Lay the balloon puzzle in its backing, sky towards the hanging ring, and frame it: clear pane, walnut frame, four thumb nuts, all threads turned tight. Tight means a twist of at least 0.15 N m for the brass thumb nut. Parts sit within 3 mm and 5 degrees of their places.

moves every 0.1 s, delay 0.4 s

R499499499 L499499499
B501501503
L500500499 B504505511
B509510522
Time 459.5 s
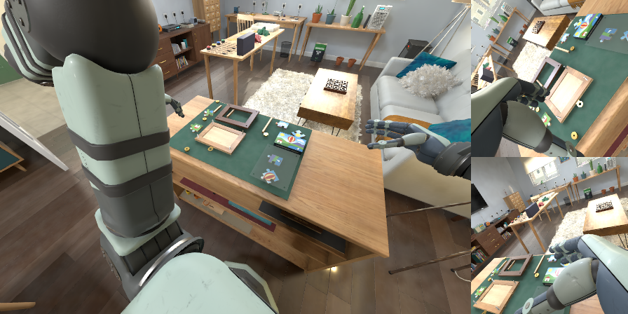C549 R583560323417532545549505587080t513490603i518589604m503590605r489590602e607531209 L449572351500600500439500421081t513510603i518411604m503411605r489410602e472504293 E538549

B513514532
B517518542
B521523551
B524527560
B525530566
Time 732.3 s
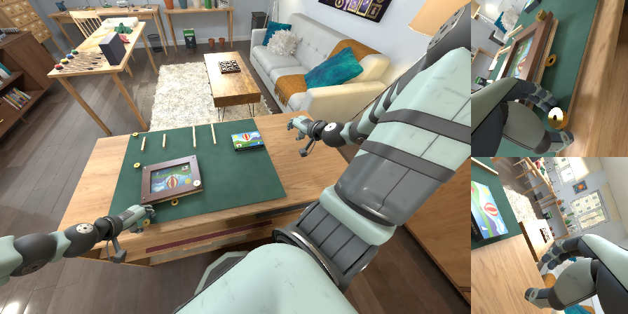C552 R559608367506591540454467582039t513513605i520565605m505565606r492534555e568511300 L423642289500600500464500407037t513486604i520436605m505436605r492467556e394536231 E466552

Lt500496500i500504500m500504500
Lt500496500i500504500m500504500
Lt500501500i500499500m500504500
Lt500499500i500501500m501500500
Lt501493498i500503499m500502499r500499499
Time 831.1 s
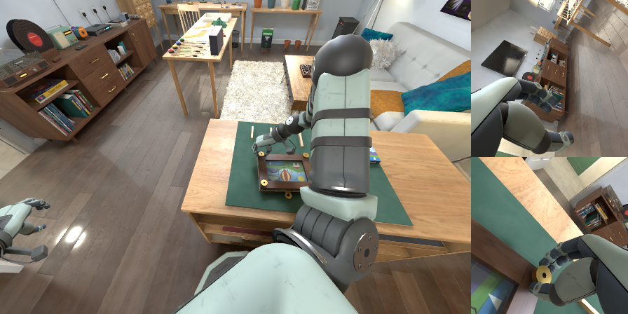C552 R529633360500600500405500531019t512522605i519554604m505553605r492536547e546527325 L367609284469591528527537411040t512487605i520435605m505435605r492466555e390539186 E466552

R501502500501543500500e469495489
R501501500501540500500
R501501500500539500500t502514496
R501502500500541500500
R501502500500547500500
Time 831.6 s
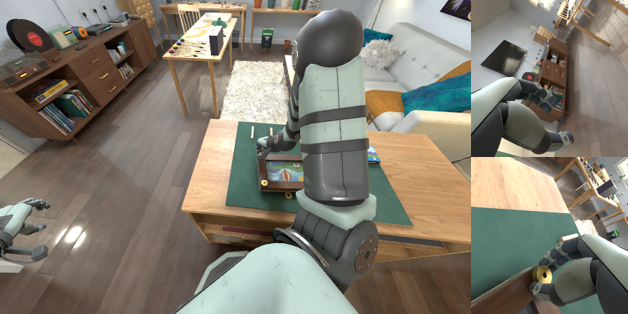C552 R529634360500600499473501596019t512522604i519554604m505553605r492536547e533519318 L367609284469591528528537411040t512487605i520435605m505435605r492466555e391539186 E466552

R501502500500553500500
R501502500501556500500
R501502500501557499500
R501502500500557500500
R501502500500557500500
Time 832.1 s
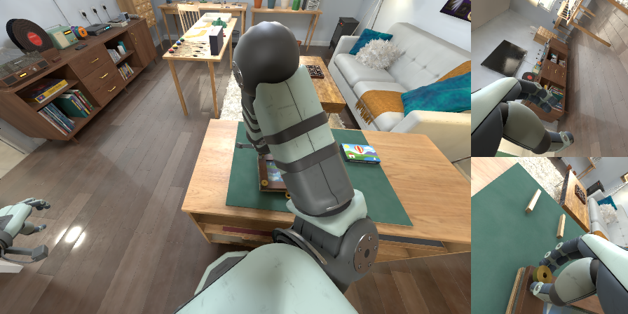C552 R529633360500600500548501588019t512523604i519555605m505554605r492536547e509522310 L367609284469591528528537411040t512487605i520435605m505435605r492466555e391539186 E466552

R501502500500558500500
R501502499500557501500
R501502499500557501500
R501502499500550500500t501508498i500497499m500494498
R501502500500529500500t500502500i500499500m500499500
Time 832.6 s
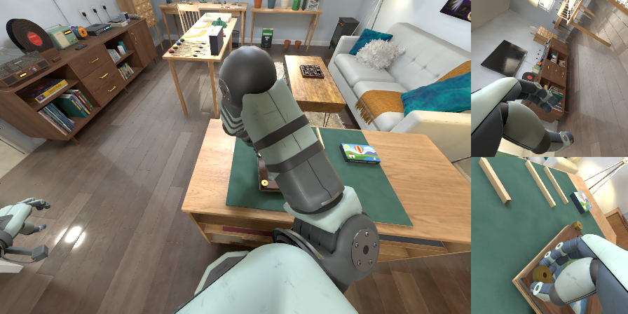C552 R530633360500600500600500502019t512523604i519555605m505554605r492536547e507530316 L367609284469591529527537411040t512487605i520435605m505435605r492466555e391539186 E466552

Rt500499500i500501500m500501500
R500501499500502500500
Rt500499500i500501500m500501500
Rt500499500i500501500
Rt500496500i500504500m500504500
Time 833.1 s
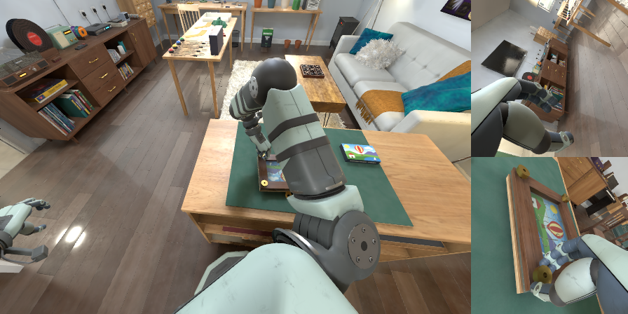C552 R529634360500600500565500424020t512523604i519555605m505555605r492536547e519538328 L367609284469591528527537411040t512487605i520435605m505435605r492466555e391539186 E466552

Rt500493500i500509500m500509499r500499503
Rt501493500r500499504
Ri501504500r500499504
Rm500502500r500499505
Rr500499504
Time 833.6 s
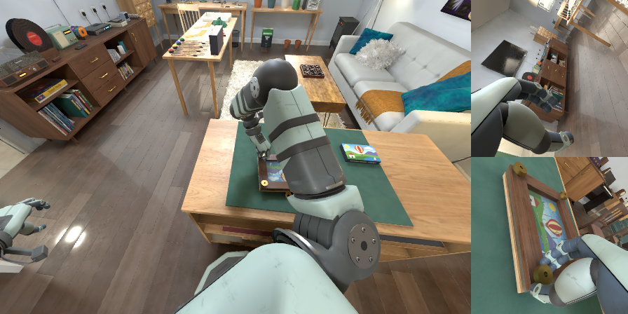C552 R529634360500600500564500423024t512520604i519558605m505557606r492536547e520538328 L367609284469591528527537411040t512487605i520435605m505435605r492466555e391539185 E466552

hold
Rr500500502
hold
hold
hold
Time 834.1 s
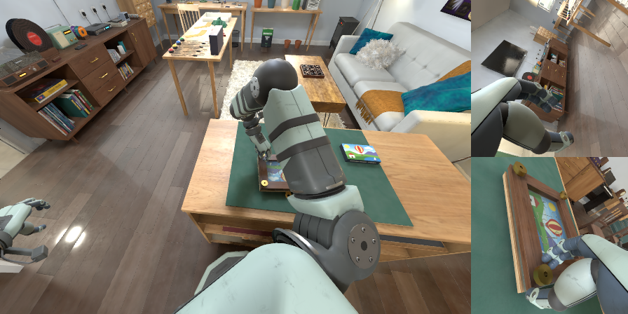C552 R529634360500600500564500423039t512514604i520565605m505566605r492534554e520538328 L367609284469591528527537411040t512487605i520435605m505435605r492466555e391539185 E466552

hold
R501501500
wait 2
R501495499500478500500
R501491500500455500500
R500488499500447500500
R500489498500448500500
R501494499499447500500
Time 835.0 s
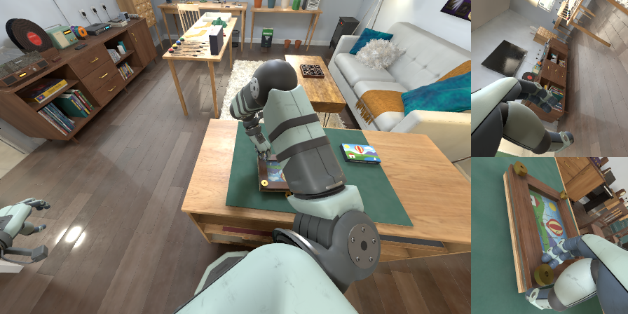C552 R529634360500600500564500423039t512514604i520565605m505566605r492534555e520539328 L367609284469591528527537411040t512487605i520435605m505435605r492466555e391539185 E466552

R502498500499447500500
R502500501500447500500
R501500500500448500500
R501500500500448500500e506488492
R501500500500448501500
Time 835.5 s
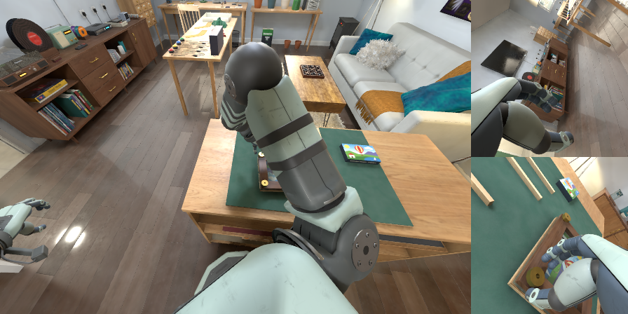C552 R529630360500600500600500505039t512514604i520565605m505566605r492534555e507527314 L368609284469591529528537411040t512487605i520435605m505435605r492466555e391539186 E466552

R501499500500451501500e528489507
R501500500500455500500e527493509
R501499501501457500500e537494513
R501499501501459500500
R501499500500460500500
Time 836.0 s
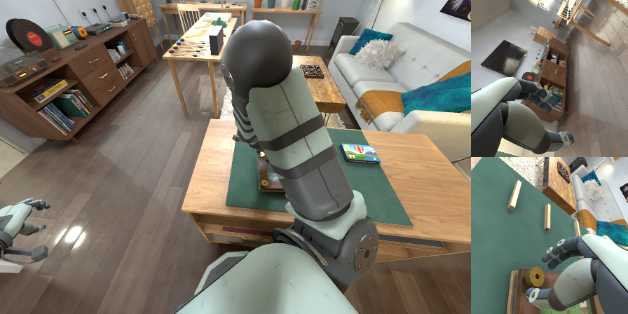C552 R529630360500600499551500586039t512514604i520565605m505566605r492534555e510520307 L367609284469591529528537411040t512487605i520435605m505435605r492466555e391539186 E466552

R501500500499457500500
R501500500500453500500
R501499499500450500500
R500499499500448500500
R500500499500447500500
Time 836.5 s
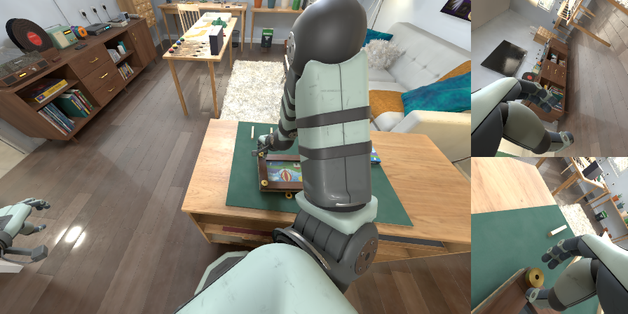C552 R529630360500600500475500597039t512514604i520565605m505566605r492534555e533516314 L367609284469591528527537411040t512487605i520435605m505435605r492466555e391539186 E466552

R501500499500446500500
R501500499500447500500
R501500498499446500500
R500500498499446500500
R500499499500447500500
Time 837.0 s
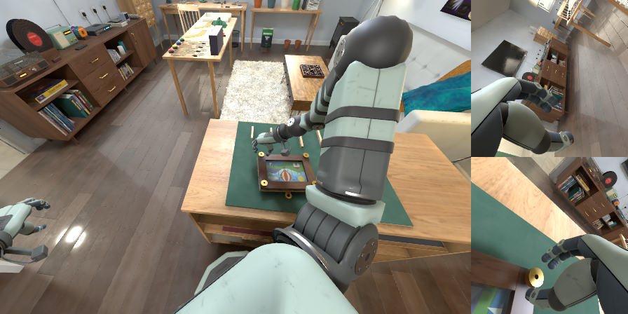C552 R529630360500600500407500537039t512514604i520565605m505566605r492534555e553523321 L367609284469591528527537411040t512487605i520435605m505435605r492466555e390539186 E466552

R500499499500448499500
R500500498500448499500
R500500498499461500500
R501499499499483500500
hold
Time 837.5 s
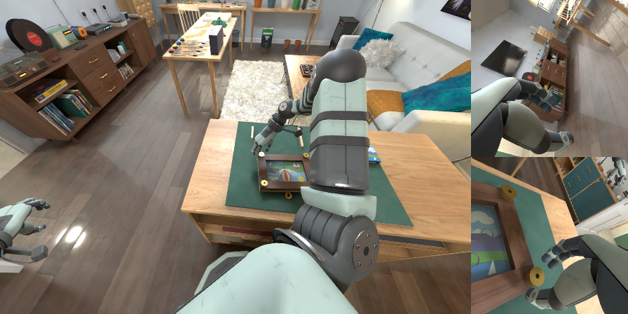C552 R529630360499600500419500441039t512514604i520565605m505566605r492534555e549536330 L367609284469591528527537411040t512487605i520435605m505435605r492466555e391539185 E466552

hold
R500501498
R500507498t500504500i500497500m500497500
R500513498t500505500i500495500m500496500
Rm500496500
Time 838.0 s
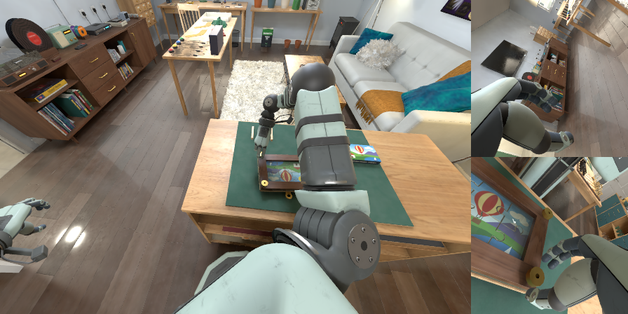C552 R530630360500600500462500407039t512514604i520565605m505566605r492534555e542542333 L367609284469591528527537411040t512487605i520435605m505435605r492466555e391539185 E466552

R501503499t500504500i500496500m500496500
Rt500504500i500496500m500496500
Rt500504500i500496500m500496500
R500499499t500504500i500496500m500496500
Rt500504500i500496500m500496500
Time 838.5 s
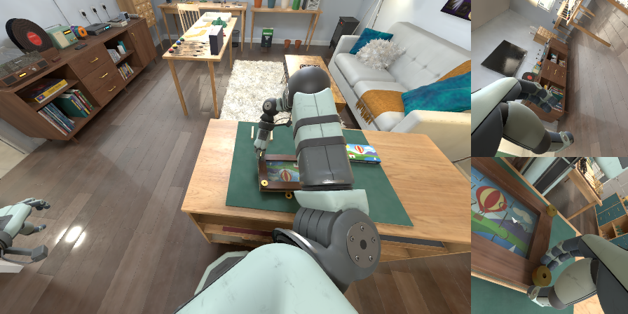C552 R529633359500600500462500408031t513517604i520561605m505562605r492534555e540544334 L367609284469591528527537411040t512487605i520435605m505435605r492466555e391539185 E466552

Rt500499500i500496500m500496500
Ri499500500m500496500
Rt500505499i499499500m500499500
Rt501512498i499497499m500498499r500500498
R501500499500512500500t501513497i500495498m500496498
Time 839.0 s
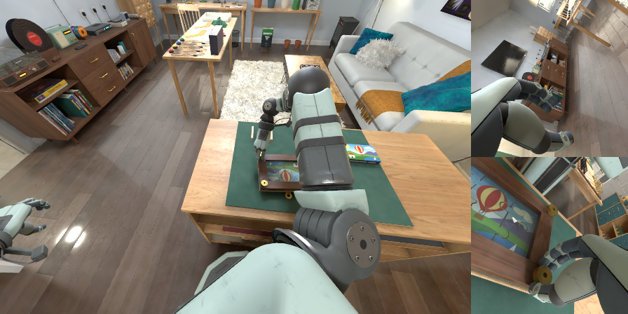C552 R529634360500600500462500408022t513521605i520556605m505556605r492534555e540544334 L367609284469591528527537411040t512487605i520435605m505435605r492466555e391539185 E466552

R500500499501533500500t500509498i500495499m500496498r500500497
R500499499501548500500t500509498i499495499m500495498
R500499499500553500500i499495499r500500498
R500499499500552500500r500500498
R500499500501553500500
R500499500501553500500t502510498r500500498
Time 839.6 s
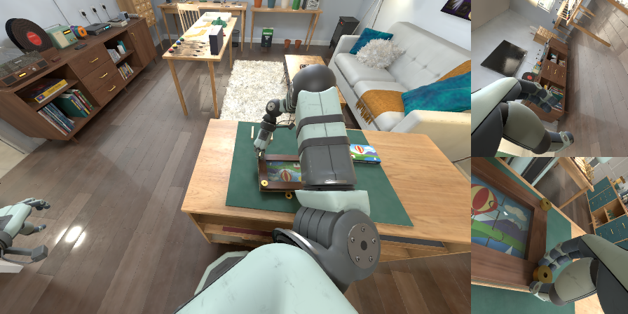C552 R529634359500600500442500419020t513523605i520555605m505555605r492534553e544542333 L367609284469591528527537411040t512487605i520435605m505435605r492466555e391539185 E466552

R500499500501553500500r500500498
R500499501501552500500t502512497i499495499m500494498r500500498
R500499501501553500500r500501498
R500499501501553500500t502513497i499494499
R501500501501552500500i499494498m499493498
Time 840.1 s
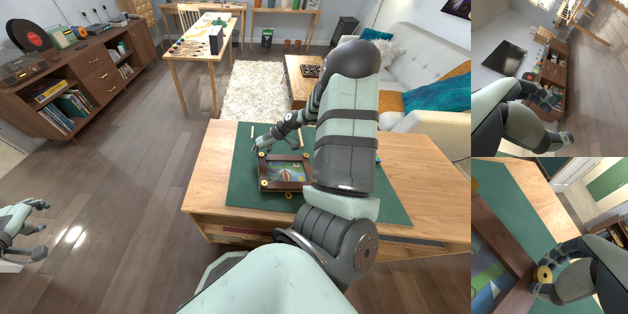C552 R529634359500600499400500505020t512522605i520554605m505555605r492534551e552529326 L367609284469591528527537411040t512487605i520435605m505435605r492466555e391539186 E466552

R501500501501548500500r500501499e458490492
R501499501501543500500
R501500501501539500500t502513496
R501500501501539500500
R502500501500541500500
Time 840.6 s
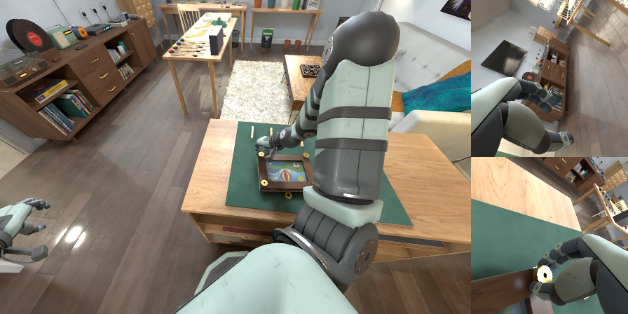C552 R529634360500600499449501586019t512523605i520554606m506555605r492535548e544520319 L367609284469591528527537411040t512487605i520435605m505435605r492466555e390539186 E466552

R502500501500542501500
R502500500501546501500
R502500500501552500500
R502500500501554500500
R502500500501554500500
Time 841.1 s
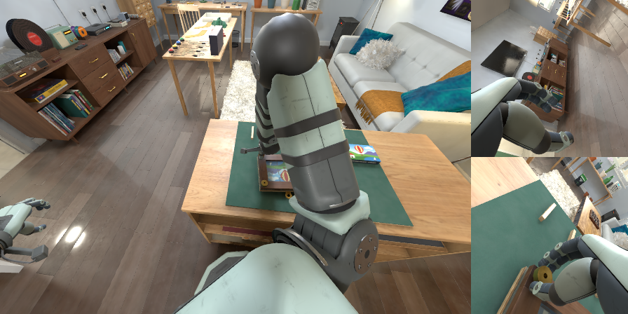C552 R529634360501600499523500597019t513522605i520554605m505555605r492536547e515521312 L367609284469591528528537411040t512487605i520435605m505435605r492466555e391539186 E466552

R502500500500554500500
R502500499500554501500
R502500499500553501500
R502500499500553501500
R502500499500553500500
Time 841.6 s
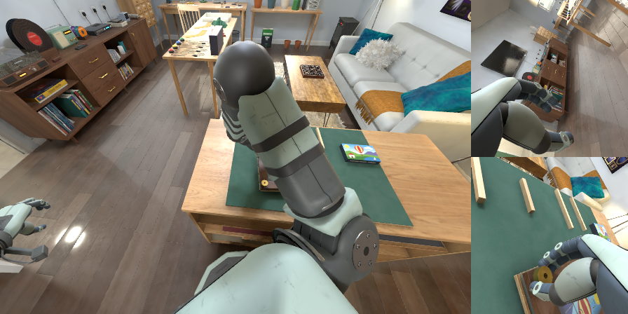C552 R529634360500600501592499539019t513523604i520554605m505555605r492536547e504527311 L367609284469591528528537411040t512487605i520435605m505435605r492466555e391539186 E466552

R501500499500549500500t501510498i499495499m500495498
R501500499500531500500t500503499i500498499m500498499
Rt500499500i500501500m500501500
hold
Rt501499500i500501500
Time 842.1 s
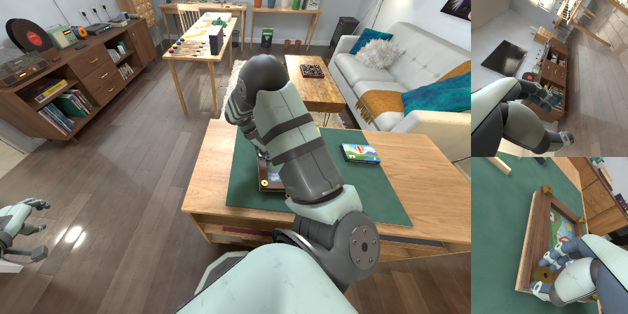C552 R530634360500600500582500443019t513523604i520554605m505555605r492536547e515536324 L367609284469591528527537411040t512487605i520435605m505435605r492466555e391539185 E466552

Ri500501500m500501500
Rt500497500i500503500m500503500
Rt500494500i500507500m500507500r500499502
Rt500493500i500508500m500508500r500499504
Rr500498505
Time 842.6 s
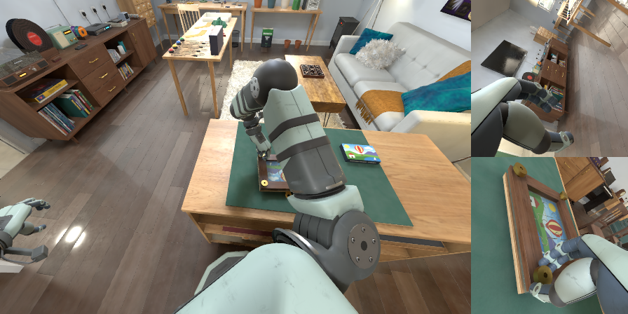C552 R530634360500600500564500423022t512521604i520556605m505557605r492536547e520538328 L367609284469591529527537411040t512487605i520435605m505435605r492466555e391539186 E466552

Rm500502500r500499505
Rr500499504
Rr500500503
hold
hold
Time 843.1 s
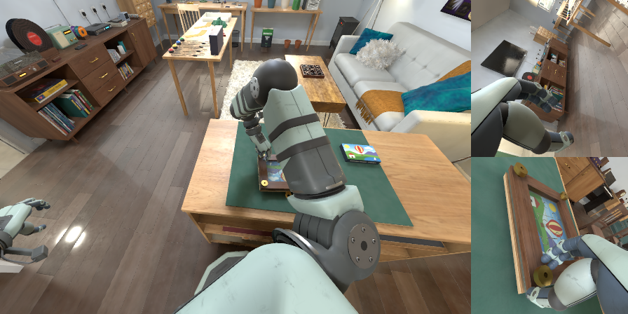C552 R530634360500600500564500423037t512515604i520564605m505565606r492534552e520538328 L367609284469591528527537411040t512487605i520435605m505435605r492466555e391539185 E466552

R501495499500478500500
R501491499500456500500
R500488498500447500500
R500489498500448500500
R501493500500447500500
R502498500499447500500e484485473
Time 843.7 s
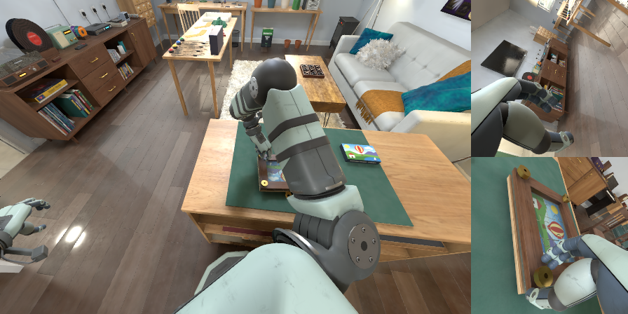C552 R530633360500600500573500432038t512514604i520565605m505565606r492534555e517537326 L367609284469591528527537411040t512487605i520435605m505435605r492466555e391539185 E466552

R501500500499448500500
R501500500500447500500
R501500500500447500500
R501500500500448500500
R501500500500452501500e529488509
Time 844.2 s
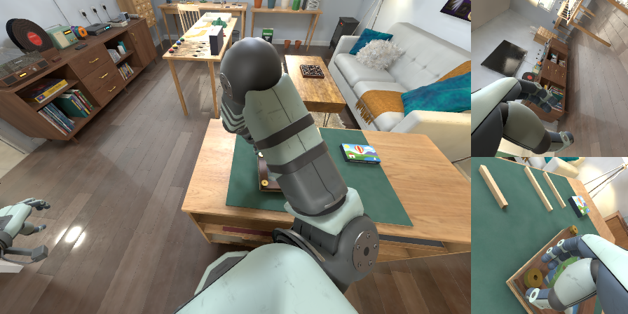C552 R530629360500600500597500525038t512514604i520565605m505565606r492534555e506525310 L367609284469591528528537411040t512487605i520435605m505435605r492466555e391539186 E466552

R501500501500457501500e527492510
R501499501500459500500e535494513
R501498500501460500500
R502499499500460500500
R502500500500457500500
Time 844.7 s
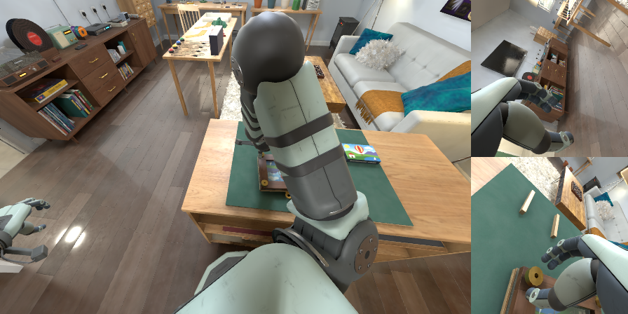C552 R529630359500600499535501594038t512514604i520565605m505565606r492534555e513518308 L367609284469591528527537411040t512487605i520435605m505435605r492466555e391539186 E466552

R501500500500453500500
R501500500500450500500
R501499500500448500500
R500499499500447500500
R500500499500447500500
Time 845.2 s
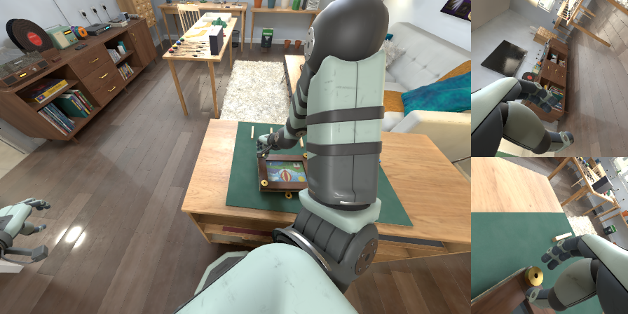C552 R529630360500600500461500592038t512514604i520565605m505565606r492534555e540516315 L367609284469591529527537411040t512487605i520435605m505435605r492466555e391539186 E466552

R500500499500446500500
R501500498499446500500
R501500498499447499500
R501500498500447499500
R500499499500447500500
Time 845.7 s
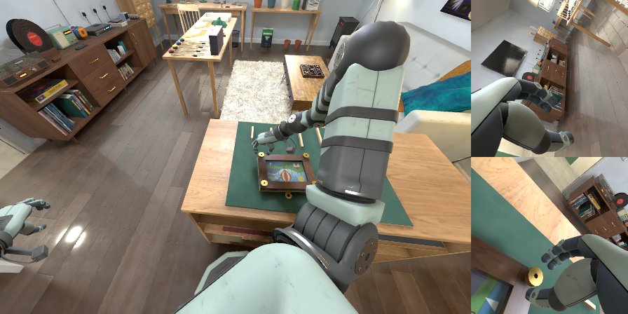C552 R529629360500600500402500520038t512514604i520565605m505565606r492534555e554525322 L367609284469591528527537411040t512487605i520435605m505435605r492466555e390539186 E466552

R500499499499447500500
R500500499499459500500
R500500498499480500500
hold
hold
